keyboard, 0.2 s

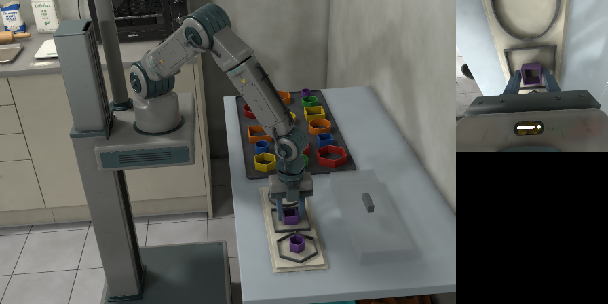R 114 915 1147, -1 100 0, 100 1 5, 44. Base. Camera 949, -3 52 85, 100 6 0

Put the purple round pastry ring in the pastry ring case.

> r14 z6
